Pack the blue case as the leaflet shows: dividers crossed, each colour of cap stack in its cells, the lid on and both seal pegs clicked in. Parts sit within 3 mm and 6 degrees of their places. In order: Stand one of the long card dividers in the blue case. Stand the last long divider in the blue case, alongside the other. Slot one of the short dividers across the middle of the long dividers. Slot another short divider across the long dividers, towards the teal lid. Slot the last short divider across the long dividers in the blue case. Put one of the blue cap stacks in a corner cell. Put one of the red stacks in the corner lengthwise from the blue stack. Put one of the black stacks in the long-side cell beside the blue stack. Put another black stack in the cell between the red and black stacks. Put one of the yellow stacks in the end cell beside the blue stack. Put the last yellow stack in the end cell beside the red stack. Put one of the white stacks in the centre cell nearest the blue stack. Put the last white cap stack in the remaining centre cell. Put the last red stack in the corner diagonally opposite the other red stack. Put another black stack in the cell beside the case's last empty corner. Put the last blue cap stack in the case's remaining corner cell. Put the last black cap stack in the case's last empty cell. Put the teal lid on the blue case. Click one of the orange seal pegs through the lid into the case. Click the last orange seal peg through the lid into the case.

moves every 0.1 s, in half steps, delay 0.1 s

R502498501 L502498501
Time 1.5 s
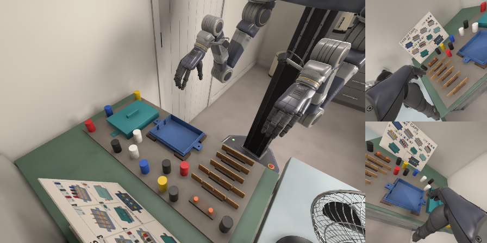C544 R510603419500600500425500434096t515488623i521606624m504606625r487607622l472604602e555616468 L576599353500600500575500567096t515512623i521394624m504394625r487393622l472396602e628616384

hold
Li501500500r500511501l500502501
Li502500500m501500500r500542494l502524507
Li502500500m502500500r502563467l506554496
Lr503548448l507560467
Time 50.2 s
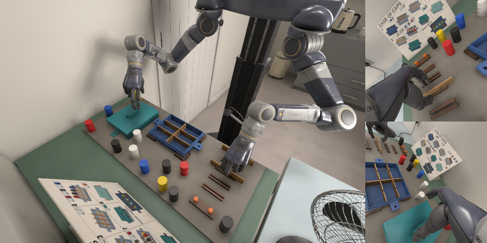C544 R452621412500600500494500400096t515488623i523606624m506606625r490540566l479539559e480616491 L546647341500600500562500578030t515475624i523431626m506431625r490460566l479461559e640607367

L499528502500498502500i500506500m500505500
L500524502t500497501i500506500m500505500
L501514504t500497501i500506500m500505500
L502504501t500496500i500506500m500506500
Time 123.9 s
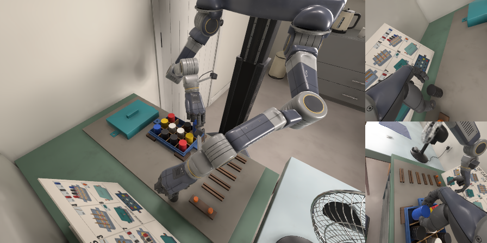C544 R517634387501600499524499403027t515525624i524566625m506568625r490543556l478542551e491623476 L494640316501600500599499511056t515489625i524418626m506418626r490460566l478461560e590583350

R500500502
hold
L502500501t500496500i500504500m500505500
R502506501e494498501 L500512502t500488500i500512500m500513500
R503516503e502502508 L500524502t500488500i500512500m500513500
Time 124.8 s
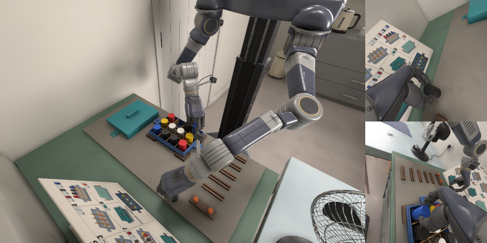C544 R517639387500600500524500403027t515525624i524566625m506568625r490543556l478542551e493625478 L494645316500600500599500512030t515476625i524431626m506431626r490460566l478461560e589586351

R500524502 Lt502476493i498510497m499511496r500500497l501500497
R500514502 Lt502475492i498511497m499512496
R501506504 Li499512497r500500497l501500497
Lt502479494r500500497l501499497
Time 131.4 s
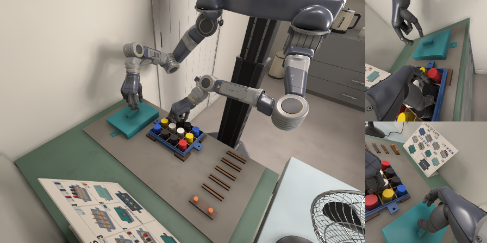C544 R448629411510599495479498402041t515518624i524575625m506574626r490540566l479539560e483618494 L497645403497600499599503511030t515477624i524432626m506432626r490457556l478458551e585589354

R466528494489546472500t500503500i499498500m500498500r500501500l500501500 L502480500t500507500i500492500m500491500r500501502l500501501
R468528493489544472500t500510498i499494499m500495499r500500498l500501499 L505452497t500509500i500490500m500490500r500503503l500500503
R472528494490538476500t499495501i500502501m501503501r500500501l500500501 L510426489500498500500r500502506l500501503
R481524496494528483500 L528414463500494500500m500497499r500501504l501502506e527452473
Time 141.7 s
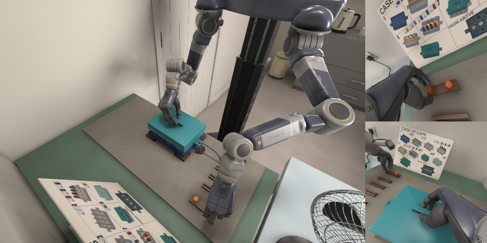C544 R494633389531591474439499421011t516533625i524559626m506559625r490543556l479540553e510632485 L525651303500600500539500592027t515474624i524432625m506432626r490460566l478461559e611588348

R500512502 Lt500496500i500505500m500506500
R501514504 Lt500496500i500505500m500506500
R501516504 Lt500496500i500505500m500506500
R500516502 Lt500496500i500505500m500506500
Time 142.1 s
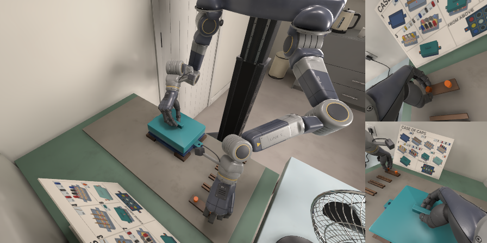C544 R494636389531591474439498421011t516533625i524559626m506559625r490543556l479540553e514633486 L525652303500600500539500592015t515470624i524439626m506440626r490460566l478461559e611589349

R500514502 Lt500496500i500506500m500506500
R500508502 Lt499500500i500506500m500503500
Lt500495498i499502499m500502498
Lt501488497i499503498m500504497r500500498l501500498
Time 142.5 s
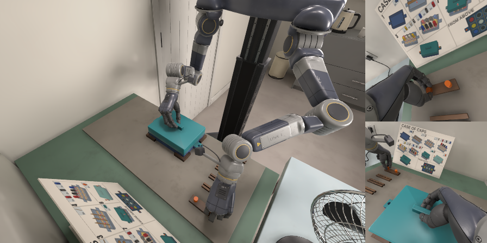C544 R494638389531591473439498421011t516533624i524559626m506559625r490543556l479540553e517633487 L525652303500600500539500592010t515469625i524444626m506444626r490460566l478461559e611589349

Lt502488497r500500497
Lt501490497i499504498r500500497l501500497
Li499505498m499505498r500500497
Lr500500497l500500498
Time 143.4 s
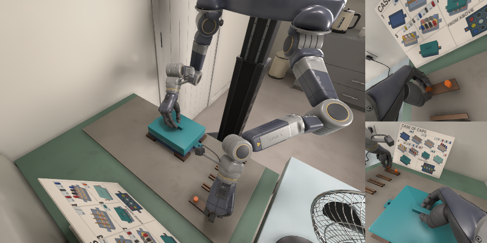C544 R494638389531591473439498421011t516533624i524559626m506559625r490543556l479540553e517633487 L525652303500600500539500592008t516466624i524442625m506444625r491460559l479460554e611589349

Rt500499500i500502500m500502500l500501500 L498448519t501484495i498509497m500508496l500499498
Rt500498500i500503500m500503500l500501500 L496442552t501485495r499499499
R501498504t500497500i500504500m500504500 L494454586t501484495i498509497m500509496r499499499l500499499
R501496504t500493500i500509500m500508500r500499502l501500501 L491478611t501482494i498510496m499510496e500500500
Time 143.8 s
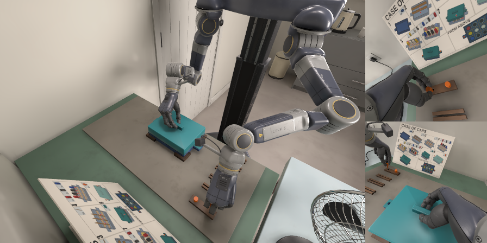C544 R494638389531591474439498421016t516530625i524561626m506561626r490543556l478540553e517633487 L524643308500600500539500592007t516466624i524443625m506444625r490459557l478459551e613585347

R500486502t500492500i500510500m500509500r500499504l500500503 L491496626t501480493i497511496m499511495r500498499
R500468502i500507500r500499503l500500503 L490500630t502479492i497512495
R499450502r500499506l500500503 L490500630e471518507
R497436503r500499505l500500503 L490502630e459516508
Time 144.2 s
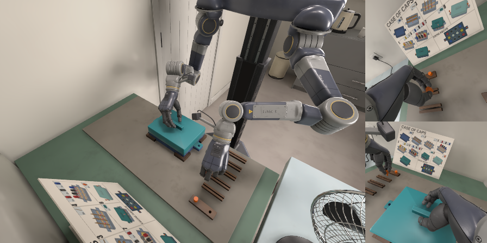C544 R494635389531591474439498421033t516523625i524571626m507570626r490542560l478540555e514633486 L523640333500600500539501592007t516465624i523443625m506444626r490458556l478458551e612587348

R481424509501498504500t499500500r500499505 L491502626e451518512
R457414516504494507500r500500502 L490502624e442522516
R428424525506490509500i500499499r500500501l501500501 L493504600e448520516
R405450533509486512500 L495512567e466516512
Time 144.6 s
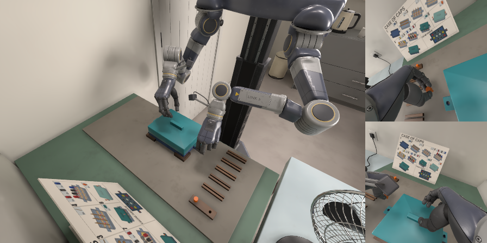C544 R489619391529593475440497420035t515522625i524572626m507571626r490540565l478540558e496626482 L521640360500600500539500592007t516465624i524443625m506444626r490457556l478458551e602591351

R393474536510486514500 L498510533
R389490537508486517500l500499501 L501506514t500486495i498508497m500508496
R388498539508484517500e461466526
R388500539508484517500e461464526 L502500500500502500500
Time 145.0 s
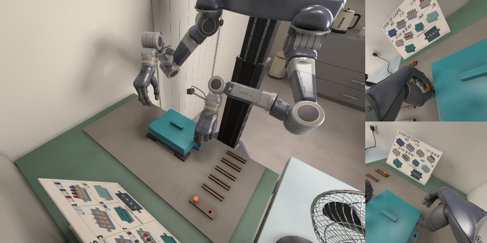C544 R466612399521596484449497414034t515522625i524571625m507571626r490540566l479539559e482618484 L520642370500600500539500592007t516466624i524443625m506444626r490457556l478458551e597594353

R388498539508486517500e461462519 L502498500
R390498538510486516500e464462515
R391498536508486517500e465460510
R395500535508486517500e469460507 Lt500484495i499509497m499508496
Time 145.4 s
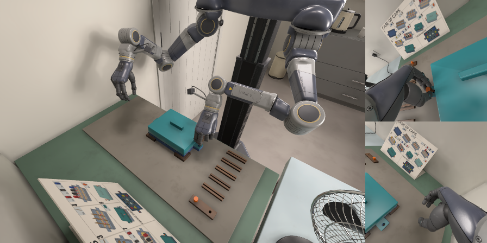C544 R440612408511599493460498408034t515522625i524571625m507571626r490540566l478539560e474610488 L520642370500600500540500592007t515466624i523443625m507444626r490457556l478458551e597593353

R415500531508488515500e474466504
R442498522505492511500e482474502 Lt501483495m499509496
R466498512 Lt501483494m499509495
R489498505501500504500
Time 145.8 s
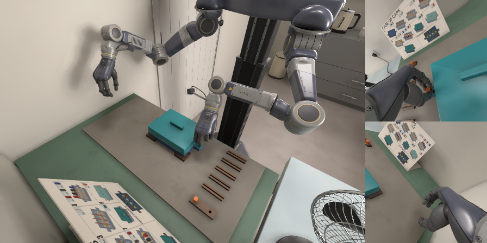C544 R421613414502600499468500405034t515522625i524571625m507571626r490540566l478539560e468602490 L520642370500600500540500592007t515466624i524444625m506444626r490457556l478458551e597593353

Lt501483494
hold
hold
hold
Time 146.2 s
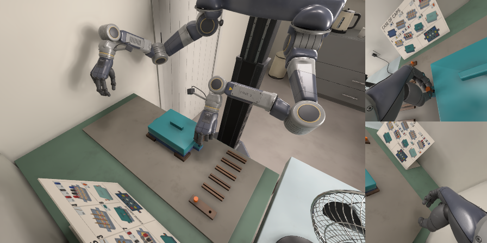C544 R419613415501600499468500405034t515522625i524571625m507571626r490540566l478539560e468602490 L520642370500600500540500592007t515465624i524443626m506444625r490457556l478458551e597593353

hold
Li497510496
hold
L504500499
hold
Lt501486495i498509496m500508496
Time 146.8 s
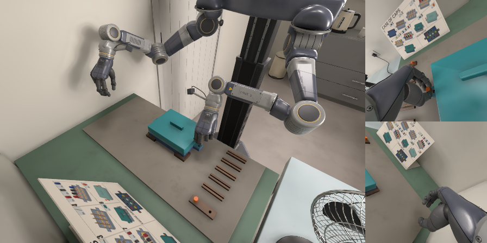C544 R419613415501600499468500405034t515522625i524571625m507571626r490540566l478539560e468602490 L520642369500600500540500592007t515465624i524443625m505444625r490457556l478458551e597593353

hold
hold
L502500500500500502500
L502504500503500503500
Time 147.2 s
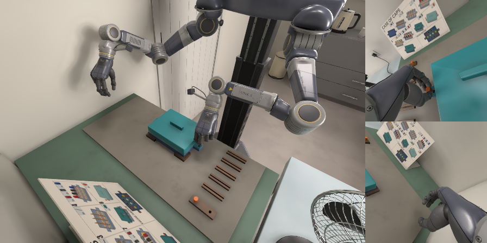C544 R419613415501600499468500405034t515522625i524571625m507571626r490540566l478539560e468602490 L520643369500600500540500592007t515466624i523443625m506444625r490457556l478458551e598593353

L502506500
L502510501
L502514501
L502516500
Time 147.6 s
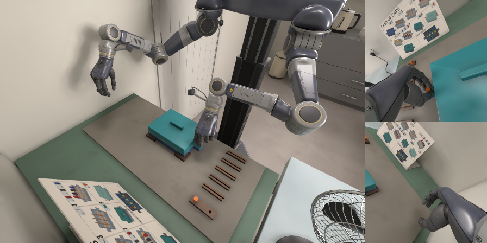C544 R419613415501600499468500405034t515522625i524571625m507571626r490540566l478539560e468602490 L520644369499600501540499592007t515466624i523443625m506445625r490457556l478458551e599594353

L502518500t500485495i499508497
L503520503t500484494
L502520501t501481494i498509497m500509496
L502522501t501479492i498510496m500510495
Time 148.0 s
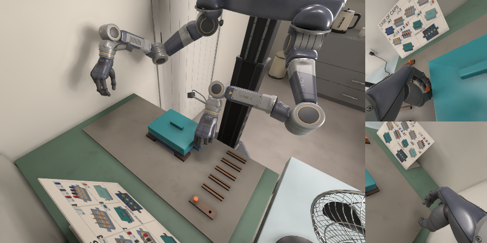C544 R419613415500600499468500405034t515522625i524571625m507571626r490540566l478539560e468602490 L520647369499600501540500592007t515466624i524444625m506444625r490457556l478458551e599596354

L505520503t502479492i498511496
hold
Lm499511495
hold
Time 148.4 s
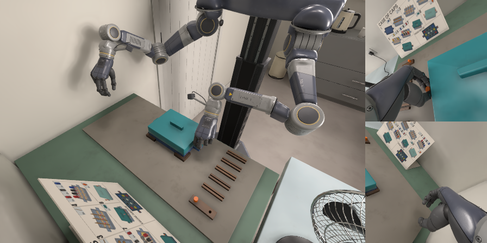C544 R419613415501600499468500405034t515522625i524571625m507571626r490540566l478539560e468602490 L520649369498600501540500592006t515465624i525444625m506444625r490457556l478458551e600596354

hold
L505506503t501490497i498505498m500506498
L504502501t500501500i500501500m501500500
Lt500502500i500499500m500498500
Lt500502500i500498500m500497500
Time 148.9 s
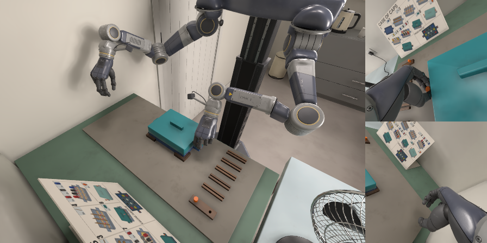C544 R419613415501600500468500405034t515522625i524571625m507571626r490540566l478539560e468602490 L520648369499600501540500592009t515467624i525443625m506443625r490457556l478458551e600596354

L503500503t500503500i500496500m500496500
L503494503t500508500i501490500m500490500r500501502l500501501
L502478501t500512501i500483500m500485500r500503503l500500503e494488493
L503464493t500509501i499488500m500489500r500502506l500501503e495480489
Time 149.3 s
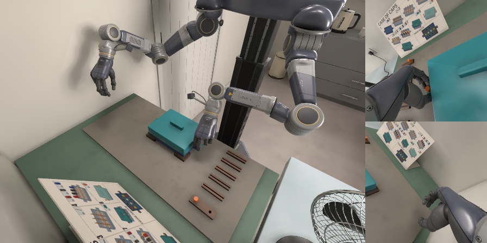C544 R419613415501600499468500405034t515522625i524571625m507571626r490540566l478539560e468602490 L520648369499600501540499592023t515473624i526435625m506435625r490458557l478459552e599597354

L498470464i498495500r500501504l501502506e509480488
L496484429r500500503e522480487
R504498499 L492492397r500500502l500500503e529476485
L491496375498500500500r500500502l500500502e527474485
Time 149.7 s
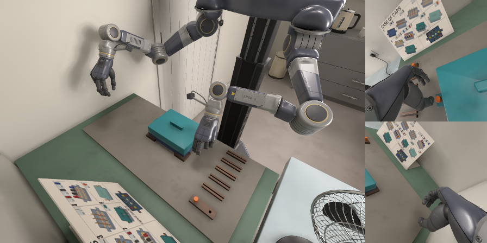C544 R419613415501600499468500405034t515522625i524571625m507571626r490540566l478539560e468602490 L519643359499600501540499592038t515480625i524426625m506427625r490460562l479461558e601592351

L489498365r500500502e520474487
L489500365500500500500r500500502
L489502369500500498500r500500502
L490506379
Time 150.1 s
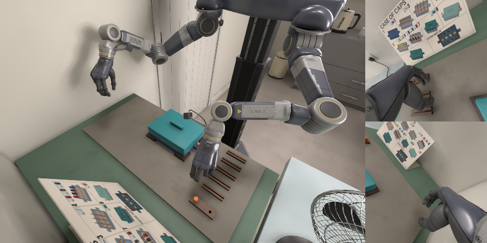C544 R419613415500600500468500405034t515522625i524571625m507571626r490540566l478539560e468602490 L516643330500600501540499592038t515480625i524427625m506427625r490460565l478461559e606587348

L491516412e484494500
L497522445e486498501
L498514476
L501504496
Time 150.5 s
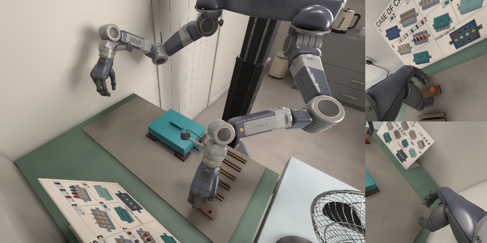C544 R419613415501600500468500405034t515522625i524571625m507571626r490540566l478539560e468602490 L514646312501600501540499592038t515480625i524427625m506427625r490460566l478461559e603585348

hold
L502500501498500500500
hold
hold
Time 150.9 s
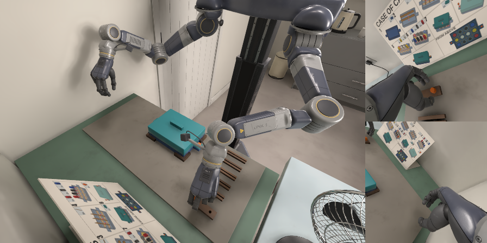C544 R419613415501600499468500405034t515522625i524571625m507571626r490540566l478539560e468602490 L514647312501600500540500592038t515480625i524427625m506427625r490460566l478461559e603586348

hold
L500510502t500494500i500505500m500505500
L500522502500498502500
L500526502t500494500i500505500m500505500
L500524502t500495500i500505500m500505500
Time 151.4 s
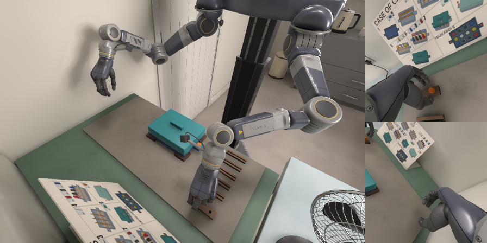C544 R419613415501600500468500405034t515522625i524571625m507571626r490540566l478539560e468602490 L513649312500600500539500592030t515475625i524430625m506431625r490460566l478461559e602587349

Lt500495500i500505500m500505500
Lt500495500i500505500m500505500
L502500501t500495500i500505500m500505500
Lt500495500i500505500m500505500
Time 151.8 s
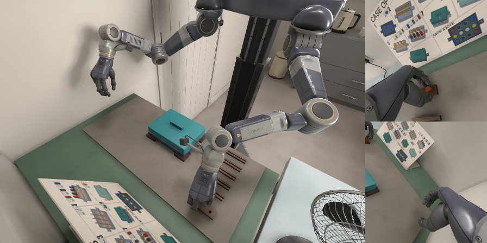C544 R419613415501600500468500405034t515522625i524571625m507571626r490540566l478539560e468602490 L513652312500600500539500592018t515469625i524436625m506437625r490460566l478461559e602589350

Lt500494500i500505500m500505500
L502494500t500496500i500506500m500505500
L502476500t500495498i500502499m500502499
L502450501t501486495i499505498m500505497r500499498l501500499e502476489
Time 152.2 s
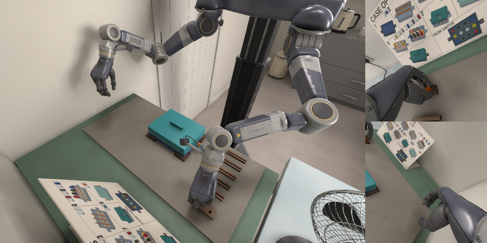C544 R419613415501600500468500405034t515522625i524571625m507571626r490540566l478539560e468602490 L513652312500600500539500592010t515466626i524441626m506441626r490460566l478461559e602589350

L499416506t502477491i498508496m500509495r500500497l501500497e503460485
L494394518500502500500t502477491i497511496m499511495r500500497e500450484
L479404550500508500500m499512494r500500497l500500497
L465430584500514500500r500500497
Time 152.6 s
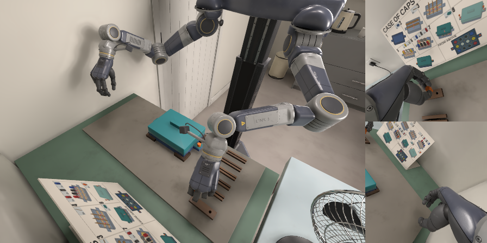C544 R419613415501600500468500405034t515522625i524571625m507571626r490540566l478539560e468602490 L512636314499600500540500592007t515463624i524442625m506441625r490460563l479460557e603581347

L454464608500518500500i498512495r500500497l500500498e460488503
L448488617500518500500r500500497l501499498e448492508
L446498618500518500500
L448500617502518500500i498511496m500511495r500499498l500499498
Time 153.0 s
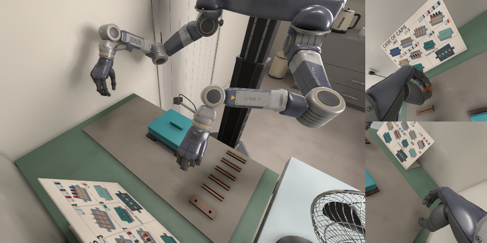C544 R419613415501600500468500405034t515522625i524571625m507571626r490540566l478539560e468602490 L503627335499600500550501587006t515463624i523442625m506442625r490460560l479460554e595577347

L448500619502518500500e434504524
L448498619500518500500e428494527
L448498619500520500500r499499498l500499499e428496534
L450500617500520500500e427500540
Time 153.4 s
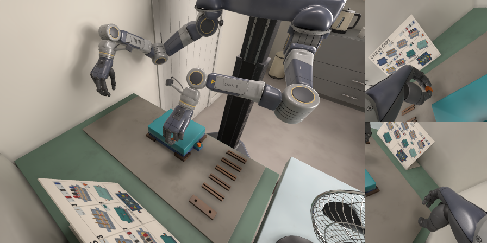C544 R419613415501600500468500405034t515522625i524571625m507571626r490540566l478539560e468602490 L491626361500600500561500579006t515463624i524442625m506442625r490459558l479459552e581577352

L450500617500518500500e427500546
L450498617500518500500r500498499l500500499e428498552
L448500617500518502500e428496560
L451510612500518502500e433500565
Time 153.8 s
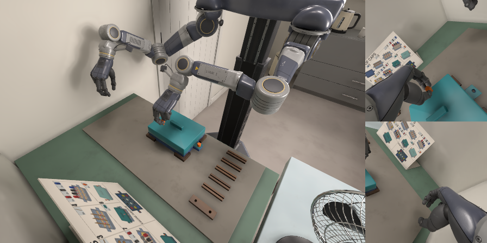C544 R419613415501600500468500405034t515522625i524571625m507571626r490540566l478539560e468602490 L479627387500600500572500569006t515463624i524442625m506442625r490458556l478458551e565577362

L461538594500516502500e450514559
L471566569502510501500
L486568536502506501500
L498552511
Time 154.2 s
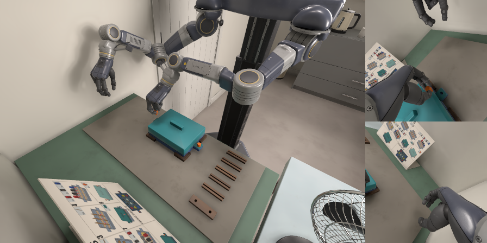C544 R419613415501600499468500405034t515522625i524571625m507571626r490540566l478539560e468602490 L469635408500600500579500561006t515463624i524442625m506442625r490457556l478458551e554580375

L504528499
hold
hold
L502498500498500500500
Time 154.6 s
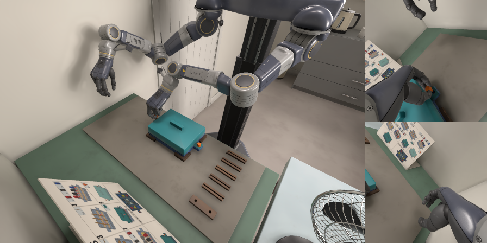C544 R419613415501600500468500405034t515522625i524571625m507571626r490540566l478539560e468602490 L469642409500600501580500560006t515463624i524442625m506442625r490457556l478458551e554584377

hold
hold
L506500499502500501500
L508500500503500503500
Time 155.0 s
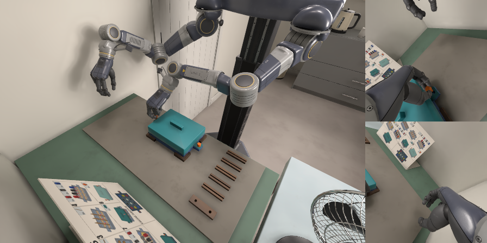C544 R419613415501600499468500405034t515522625i524571625m507571626r490540566l478539560e468602490 L469642409500600500580500560006t515463624i524442625m506442625r490457556l478458551e554584377

L508502500503500503500
L506504501501500504500
L504508501
L504512501
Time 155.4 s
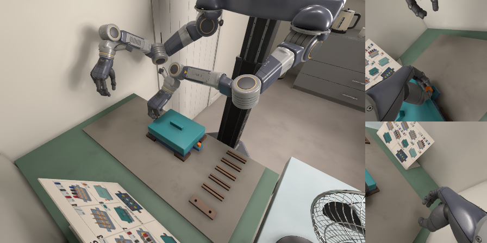C544 R419613415501600499468500405034t515522625i524571625m507571626r490540566l478539560e468602490 L470643409497600502580501560006t515463624i524442625m506442625r490457556l478458551e555585376

L502514500
L502514500e495500505
L504516501
L504520501
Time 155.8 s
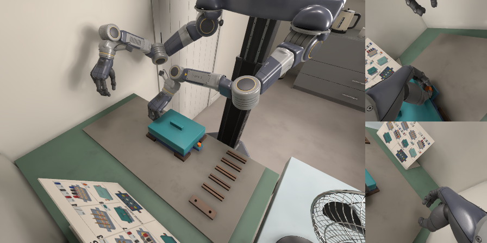C544 R419613415501600499468500405034t515522625i524571625m507571626r490540566l478539560e468602490 L470646409497600501580502560006t515463624i524442625m506442625r490457556l478458551e555586376

L504524501
L504522501
L504522501
hold
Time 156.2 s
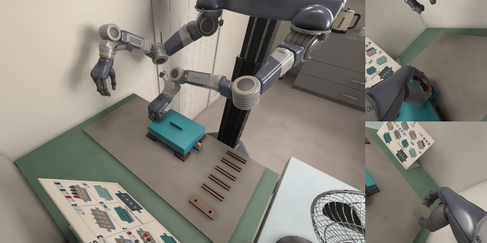C544 R419612415500600499468500405034t515522625i524571625m507571626r490540566l478539560e468602490 L469647409496600501580503560006t515463624i524442625m506442625r490457556l478458551e556586376

hold
hold
hold
L504508501t500489496i499506498m500506497
L504504501t500501500i500501500m500501500
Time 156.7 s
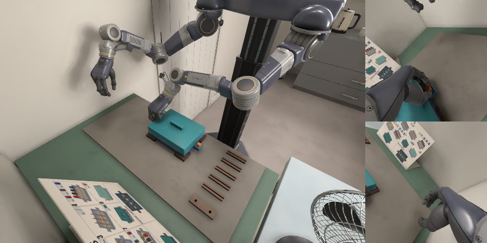C544 R419613415501600499468500405034t515522625i524571625m507571626r490540566l478539560e468602490 L469648409496600501580502560006t515463624i524442625m506442625r490457556l478458551e556587377

Lt500501500i500498500m500499500
Lt500502500i500497500m500497500
L506502501t500503500i500496500m500495500
L504496501t500508500i500492500m500491500r500501502l500501501
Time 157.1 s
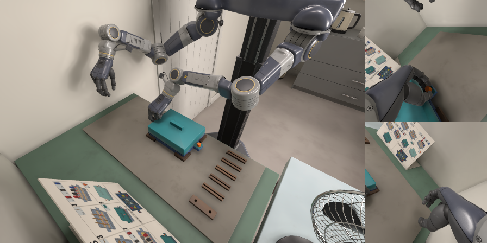C544 R419613415501600500468500405034t515522625i524571625m507571626r490540566l478539560e468602490 L469649409497600501580502560010t515466624i524440625m506441625r490457556l478458551e556587377

L504480501t500514500i500489500m500489500r500504504l501502505
L502460501t500511500i500492500m500492500r500501505l500501504
L504448501t500505500r500501503l501502503e492474494
L506438501r500499504l501501504e493466489
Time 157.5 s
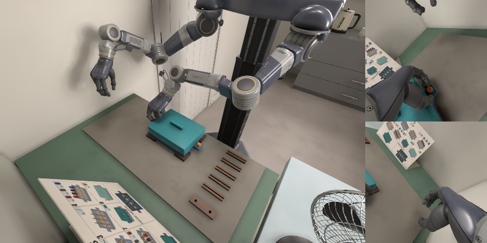C544 R419613415501600500468500405034t515522625i524571625m507571626r490540566l478539560e468602490 L470645409497600502580502560034t515478624i524429625m506429625r490460560l478460554e555586376

L519426504t500499500r500499504l501501504
L532416507r500499503l500499503
L552430512r500500502l500500502
L565452515
